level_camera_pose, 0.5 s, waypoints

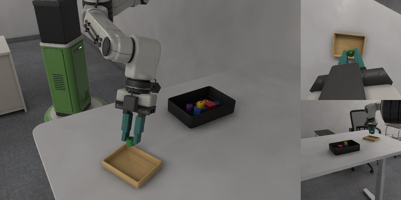R -52 437 564, -15 92 -35, -93 0 37, 23. Camera 516, 0 50 87, 100 0 0
R487609391485592465407500537023

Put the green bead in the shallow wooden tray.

R483613386485592464407500538013
